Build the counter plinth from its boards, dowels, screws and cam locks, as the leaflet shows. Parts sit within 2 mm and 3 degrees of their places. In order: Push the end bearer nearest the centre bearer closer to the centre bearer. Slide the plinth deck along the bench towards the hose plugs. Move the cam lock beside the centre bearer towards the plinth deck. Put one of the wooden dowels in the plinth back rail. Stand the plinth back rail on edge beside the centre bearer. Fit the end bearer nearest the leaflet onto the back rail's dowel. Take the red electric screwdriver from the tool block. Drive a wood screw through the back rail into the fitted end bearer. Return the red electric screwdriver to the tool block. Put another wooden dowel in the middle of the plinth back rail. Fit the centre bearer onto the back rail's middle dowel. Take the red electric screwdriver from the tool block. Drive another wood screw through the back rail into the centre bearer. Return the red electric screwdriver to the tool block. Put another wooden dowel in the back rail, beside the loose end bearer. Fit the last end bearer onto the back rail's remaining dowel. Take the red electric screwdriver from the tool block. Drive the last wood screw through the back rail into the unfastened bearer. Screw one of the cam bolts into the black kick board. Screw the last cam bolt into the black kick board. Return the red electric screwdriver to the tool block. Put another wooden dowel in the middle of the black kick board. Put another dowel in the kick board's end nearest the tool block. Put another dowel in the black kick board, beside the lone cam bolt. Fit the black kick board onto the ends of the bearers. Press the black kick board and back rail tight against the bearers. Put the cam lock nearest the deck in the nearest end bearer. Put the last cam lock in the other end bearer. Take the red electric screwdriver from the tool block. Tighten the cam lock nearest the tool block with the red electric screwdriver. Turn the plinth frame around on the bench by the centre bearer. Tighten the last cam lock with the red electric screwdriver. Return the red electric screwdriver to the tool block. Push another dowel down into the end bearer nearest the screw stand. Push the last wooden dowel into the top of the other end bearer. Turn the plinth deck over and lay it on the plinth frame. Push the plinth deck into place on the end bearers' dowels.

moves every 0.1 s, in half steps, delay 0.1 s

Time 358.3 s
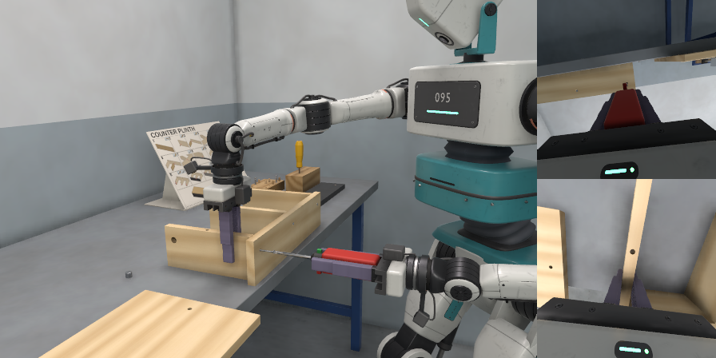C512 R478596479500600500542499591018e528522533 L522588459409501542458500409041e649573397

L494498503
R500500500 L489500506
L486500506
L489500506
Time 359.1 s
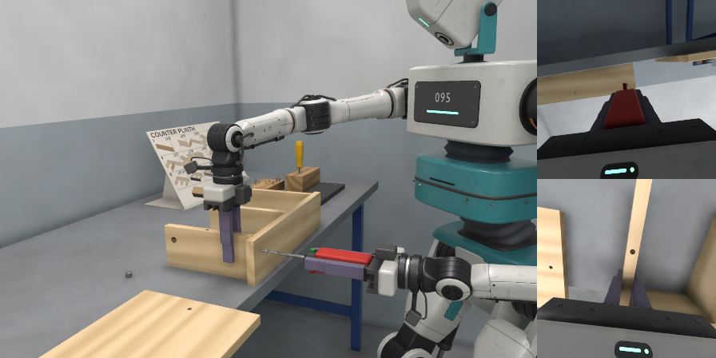C512 R477596479500600500542500591018e528522534 L519589460409500542458500409041e647575399

R518500490 L489498506
R521500487 L486498508
hold
R523500486
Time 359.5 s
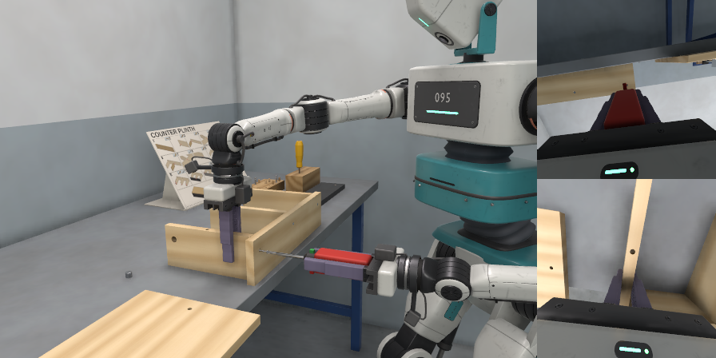C512 R477596479500600500543500590018e527522536 L518589460409500542458500409041e646575400

hold
hold
hold
hold
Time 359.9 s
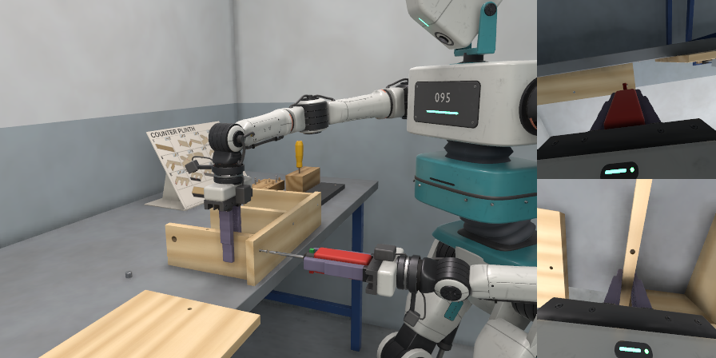C512 R477596479499600500543501590018e527522536 L518589460409500542458500409041e646575400

hold
hold
L484500507
L482500510
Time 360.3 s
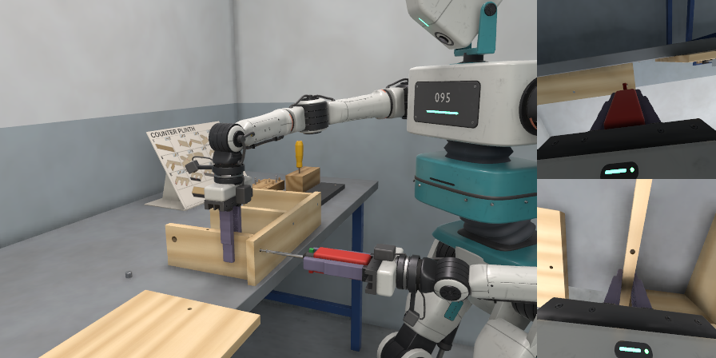C512 R478596479499600500542501591018e527522536 L518589460409500542458500409041e646575399

L482498510
L483498508
L483498508
L482500510
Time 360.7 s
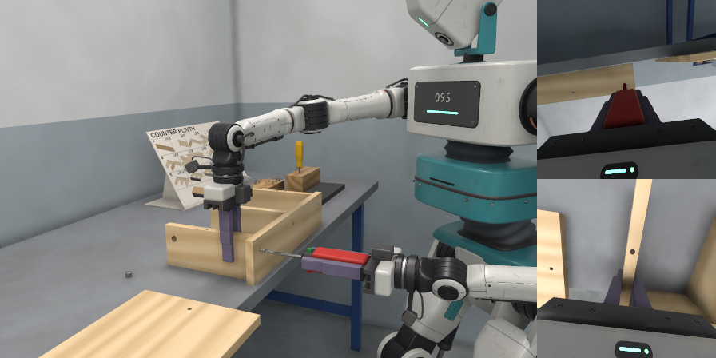C512 R477596479499600500543501590018e527522536 L517589461409500542458500409041e645575400

L482500510
L482498510
L482498510
L482498510
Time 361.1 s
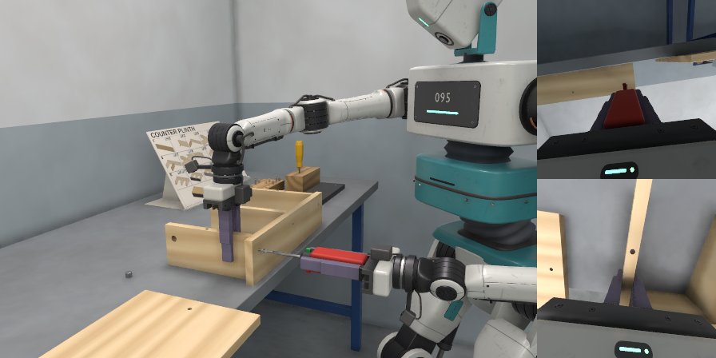C512 R477596480499600500544501590018e527522536 L517589461409500542458501409041e645576400

L482500510
R527500482501496499500 L482500510
L482498510
L479498510
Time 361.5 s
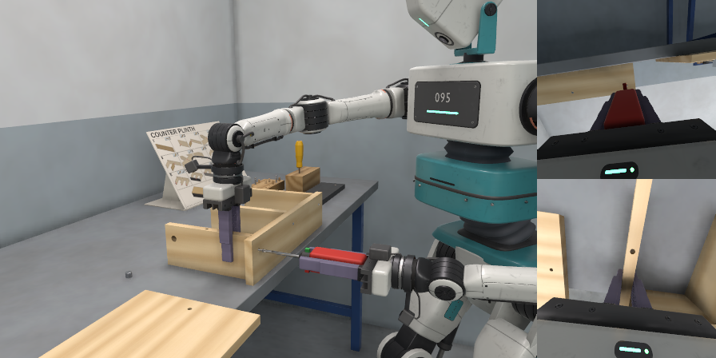C512 R477596480499600499544501590018e527522536 L516589461409499542458501409041e644576400

R527500482
hold
L482500510
L480500511
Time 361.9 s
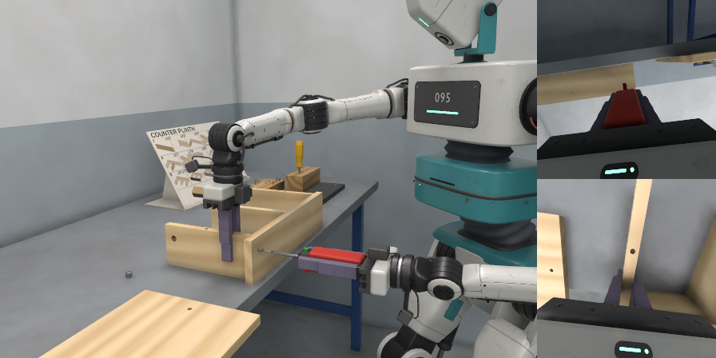C512 R477596480499600499544501590018e527522537 L516589461409500542458501409041e644576401

hold
L480498508
L480498508
L479500510
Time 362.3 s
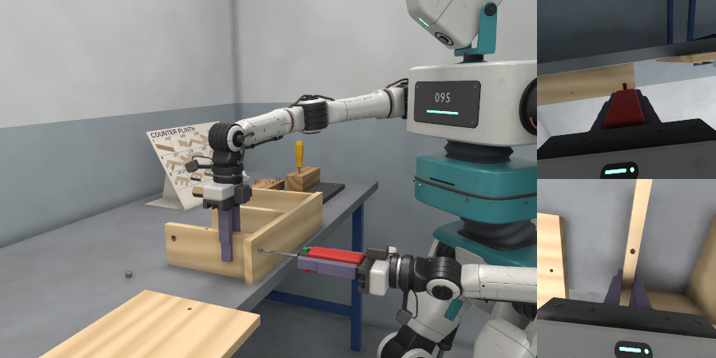C512 R477596480498600499544501590018e527522537 L515589462409500542458501409041e643577401

hold
hold
L482498510
L479498510
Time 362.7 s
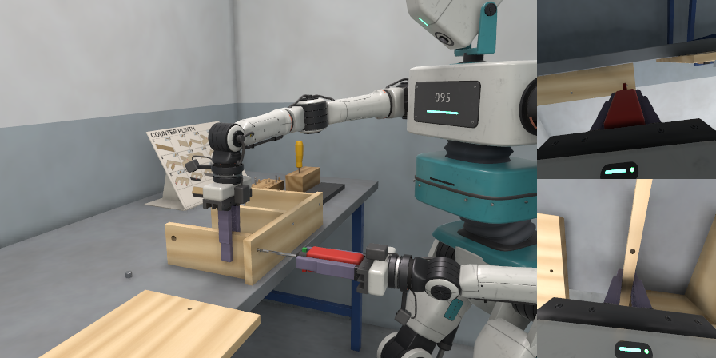C512 R476596480498600499544501590018e527522537 L515589462409499542458501409041e643577401

hold
hold
hold
L479500510
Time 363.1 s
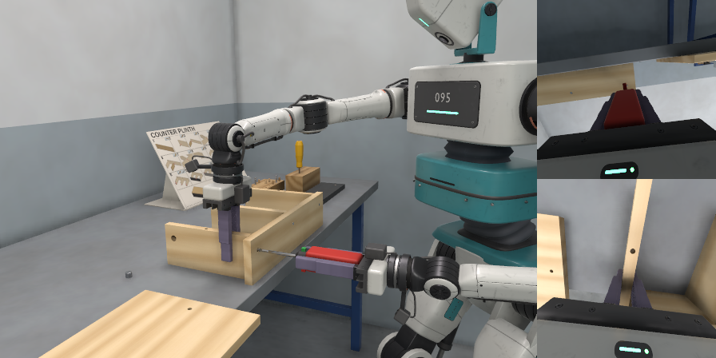C512 R476596480498600499545501590018e527522537 L514589462409500542458501409041e642577401

hold
hold
hold
L479498510
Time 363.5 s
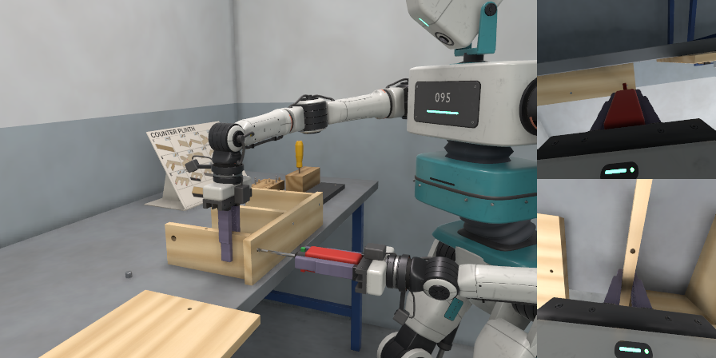C512 R476596480498600499545501590018e527522537 L514589462409499542458501409041e642577401

hold
hold
L479500510
hold
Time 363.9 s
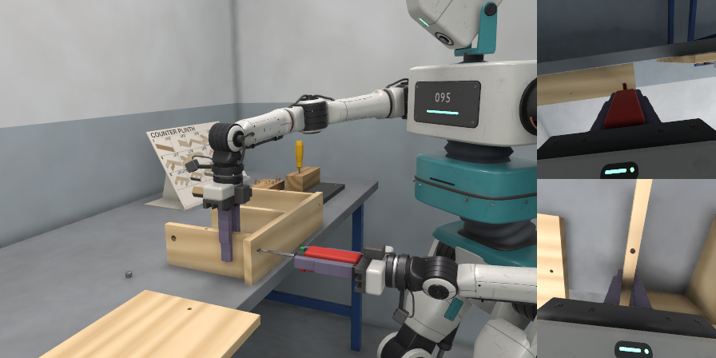C512 R476596480498600499545501590018e527522537 L514589462409500542458501409041e642577402

hold
L479498510
hold
hold
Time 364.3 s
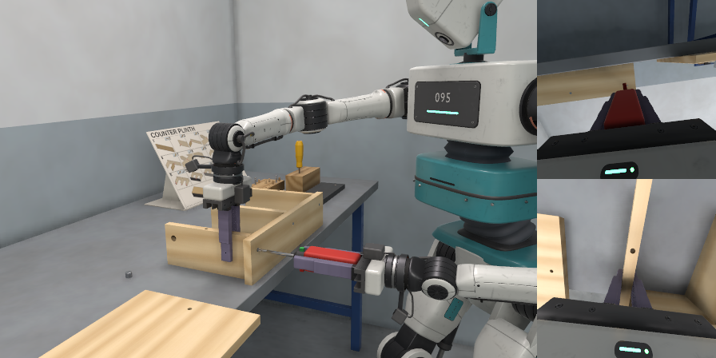C512 R476596480498600499545501590018e527522537 L514589462409499542458502409041e642577402

L479500510
hold
L479498510
hold
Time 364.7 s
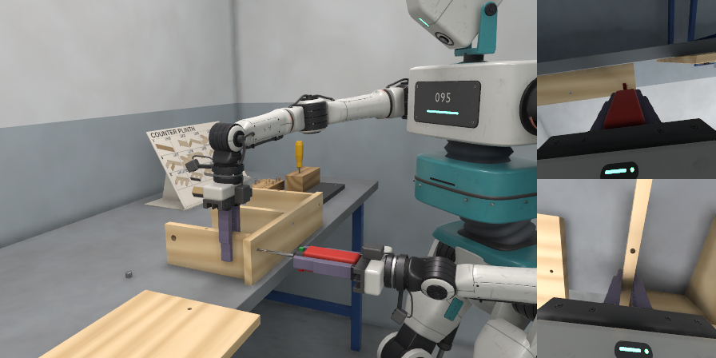C512 R476596480498600500545501589018e527522537 L513589463409499542458502409041e641577402

L479498510
L479500510
hold
L479498510
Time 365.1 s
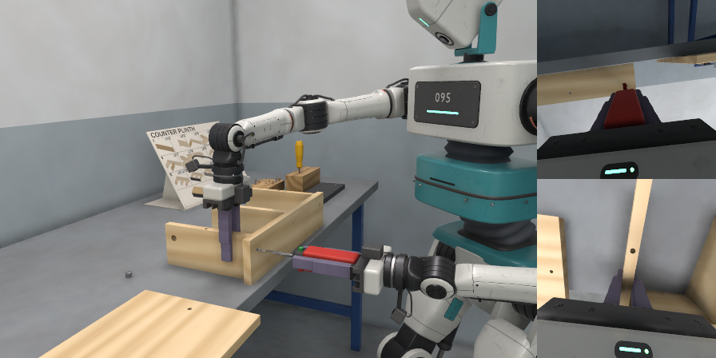C512 R476596480498600500545501589018e527522537 L513589463409499542458502409041e641577402

hold
hold
L479500510
hold
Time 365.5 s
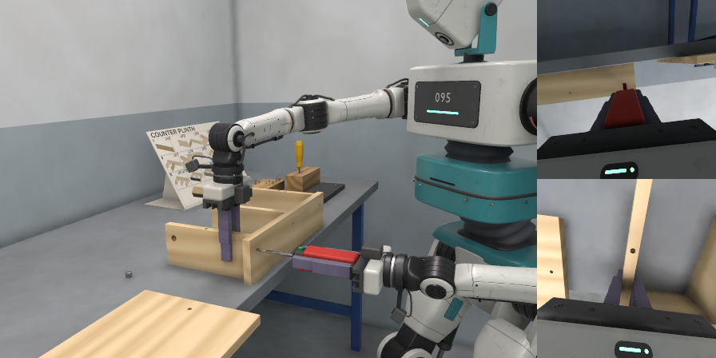C512 R476596480498600500545501589018e527522537 L513589463409500542458502409041e641578402

hold
R528500480 L483498508
R523500483 L489498506
R520502486 L494500503
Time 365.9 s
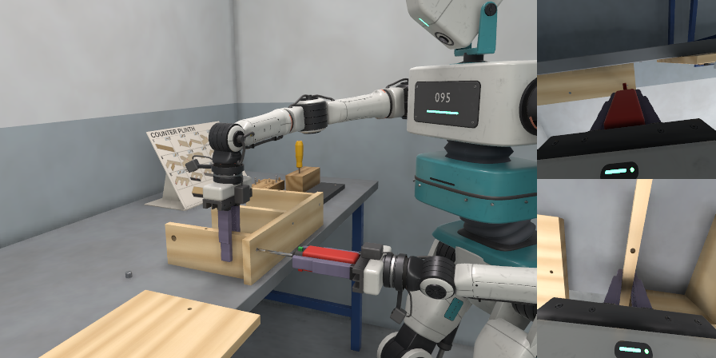C512 R476596480498600500545501589018e527522537 L513589463409500542458502409041e641578402

R516502490 L500500500
R510502493 L510500496
R506502497 L518500493
R499502504 L533500487
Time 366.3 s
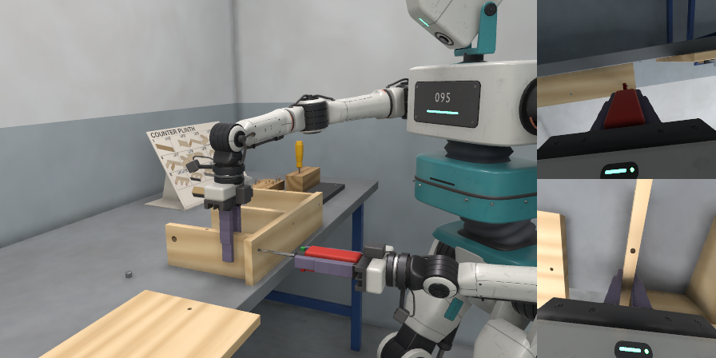C512 R477596479498600500543501590018e527522536 L515589462409500542458500409041e644577402

R496502507 L535500482
L523500489
hold
hold
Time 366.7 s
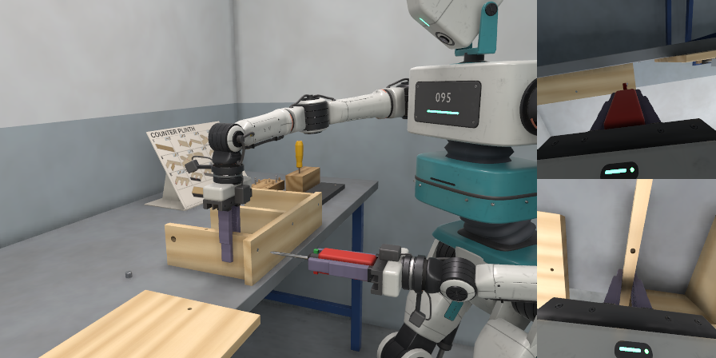C512 R477596479499600499544501590018e527522536 L521589459409500542458500409041e648574398

hold
L499498499
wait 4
R500500500500500500500 L499500499
hold
hold
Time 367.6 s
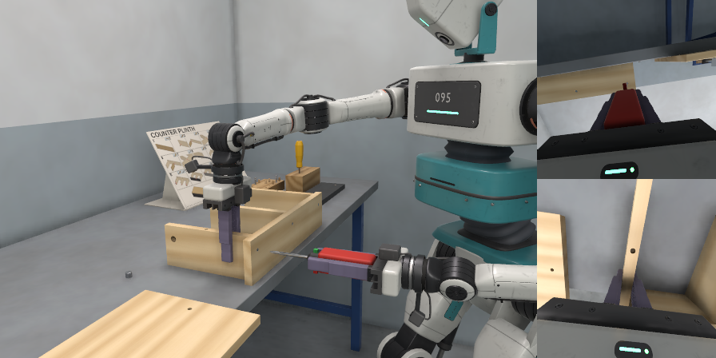C512 R477596479499600499544501590018e527522536 L520589459409500542458500409041e648574398

hold
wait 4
R500500500500500500526 L490486501500496489500
L482476499499492479500e535576615
R501484501501498499500 L480476489497490472500
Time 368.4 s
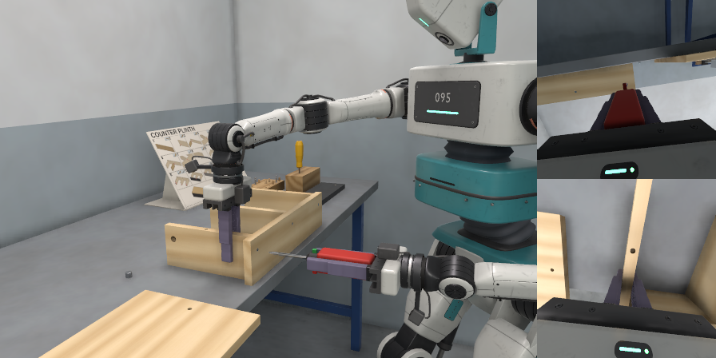C512 R477596479499600499544501590018e527522536 L519586460409505541459502409041e651582410

R499452504503496497500 L477476483499486467500
R499428507 L476472482499484465500
R504422510 L476470484496484465500
R514428523500494500500 L476470487496486465500
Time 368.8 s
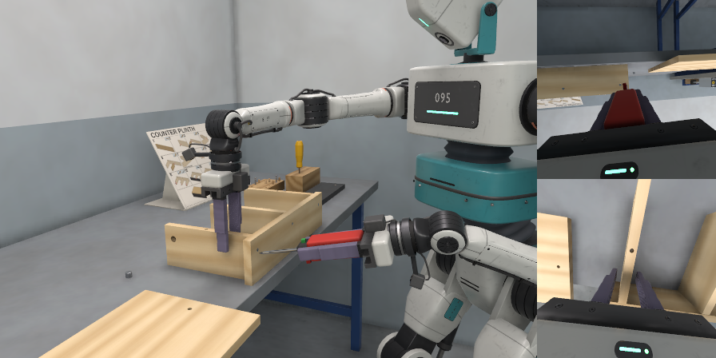C512 R476587480500600500542500591044e527518536 L514582457409525533468509406041e646590428

R532442544500484500500 L477470489497486466500e400494507
R545454565500478500500 L479470490499488467500e394482493
R552462575500476497500 L482470490499488465500
R553466577500476497500 L482470490497488463500e383460490
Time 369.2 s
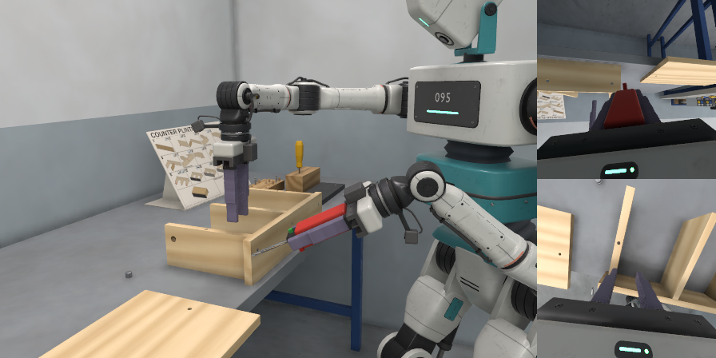C512 R484573491498600500531500595044e522511559 L509574453417551522483514403041e618588431

R553468577500474497500 L480468491499488465500e387442471
R555466578501474499500 L482468490497486466500e394428456
R555466575501476499500 L482466487497486466500e400418456
R555466575501476496500 L482464487497488466500e410408463
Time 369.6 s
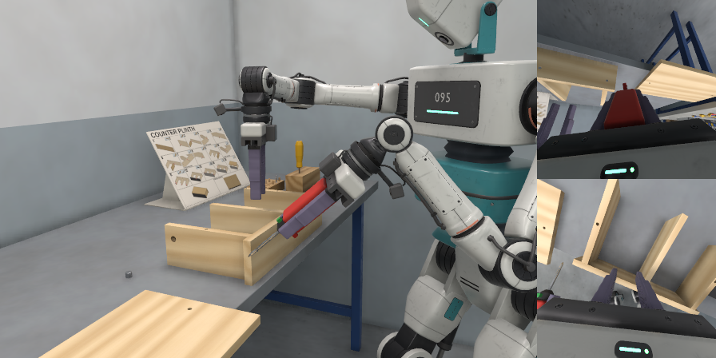C512 R494566506498600500514500599044e523509575 L505569452430570515495516401041e600578425

R553466577501474496500 L483462489499488465500e418402471
R553466577501474499500 L483462489497486466500e428398478
R553466577501474499500 L484462490497486466500e436396487
R553466577501474496500 L484460490499488467500e443394494
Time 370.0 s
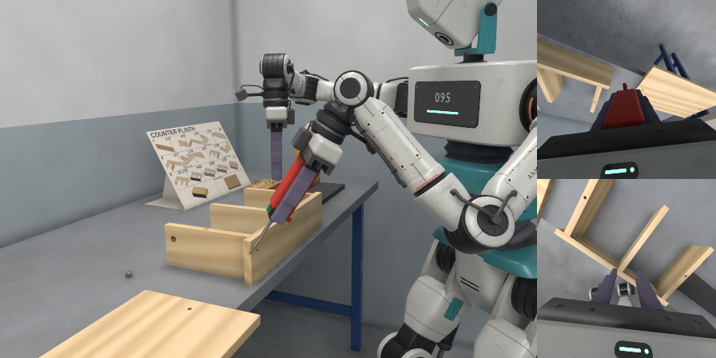C512 R507557525498600500493500600044e531506597 L501561449453588506511513402041e578551418

R553466577501476496500 L483460491499488467500e452392503
R553466577501476499500 L483460491499488467500e459390513
R553466577501474499500 L484458490497486466500e465384527
R546472564500478497500 L484462490497488469500e473386535
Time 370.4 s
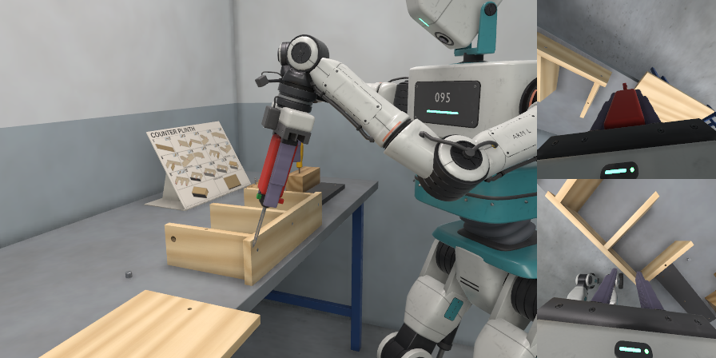C512 R518550542498600500475499597044e541506612 L497553447478597502524507403041e568526422

R525484534500488497500e523502526 L487468493497490477500e481408538
L490474493500492483500e489426542
L490478493499492484500
L494482494499494487500
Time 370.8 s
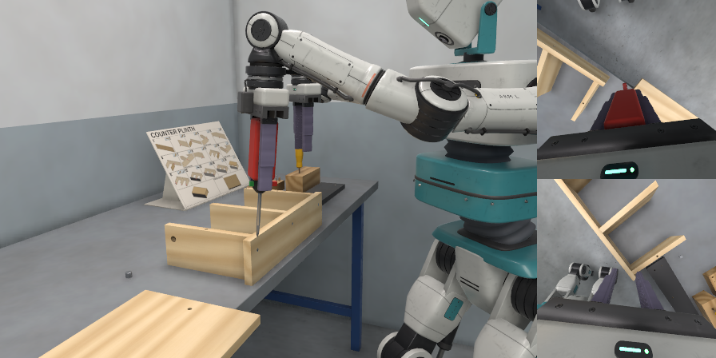C512 R523547548499600500467500594044e544506616 L495547445494600500531502405041e565511429

hold
hold
R500500500
hold
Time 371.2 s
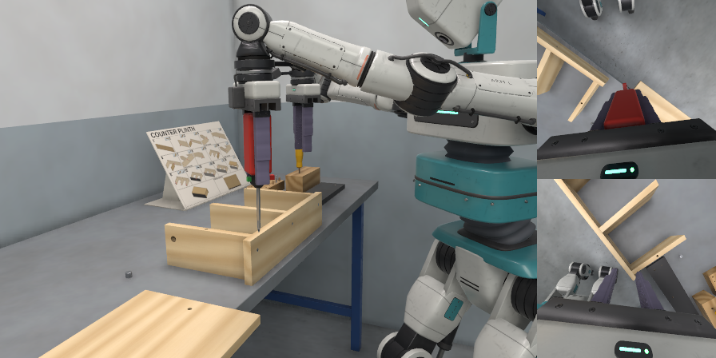C512 R523547548500600500467500594044e543506615 L494545445500600500533500406041e564504436

hold
hold
L501498501
hold
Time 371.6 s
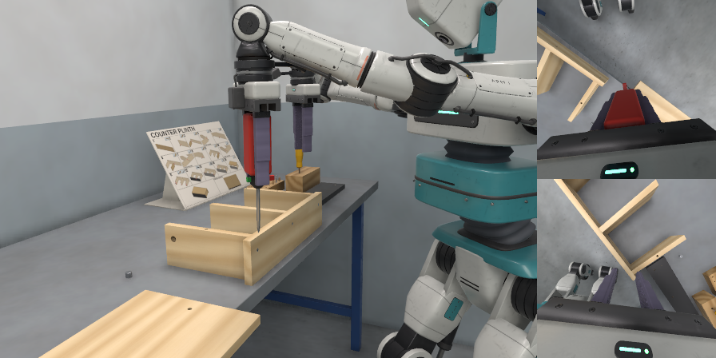C512 R523547548500600500467500594044e543506615 L494545445500600500533500406041e564504436

hold
hold
L500498500 B500500498
B500500493
B500500486
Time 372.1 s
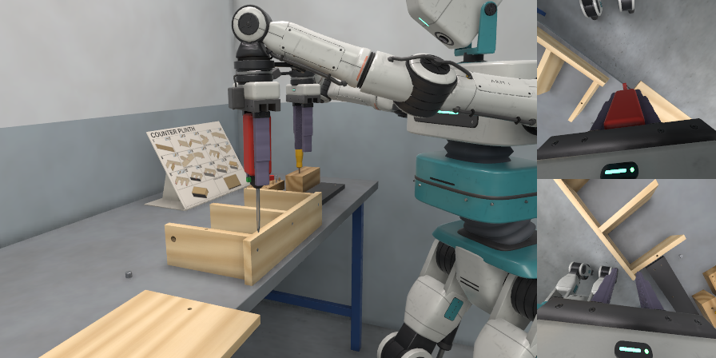C512 R523547549500600500468500595044e544506616 L494545446500600500533500405041e564504437

B500500478
L500498503 B500500470
R501500501 B500500462
L500496503 B500500455
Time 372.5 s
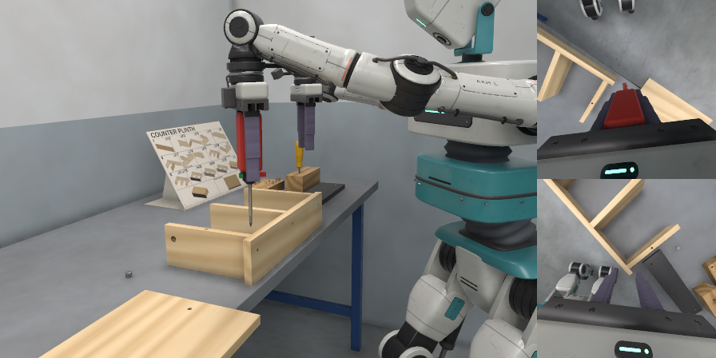C512 R527547559500600500477500597044e554506624 L488545459500600500524500403041e557504443

B500500448
B500500442
R501500501 B500500437
L501498501 B500500433
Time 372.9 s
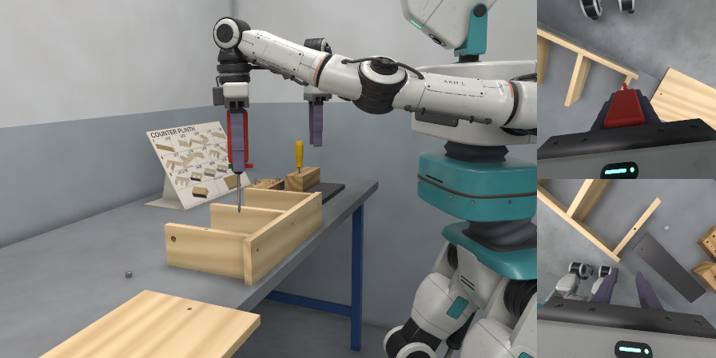C512 R535547574500600500491500600044e569506632 L482545481500600500509500400041e550503454

B500500428
B500500424
L499498501 B500500422
B500500420
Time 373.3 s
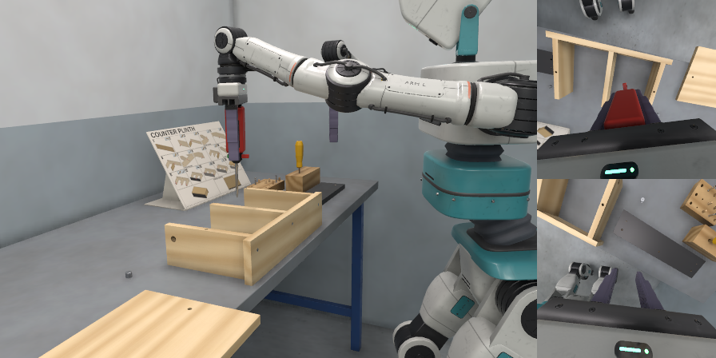C512 R555547596500600500517500599044e606506645 L480545520500600500484500401041e537503479

B500500419
B500500418
B500500419
B500500420
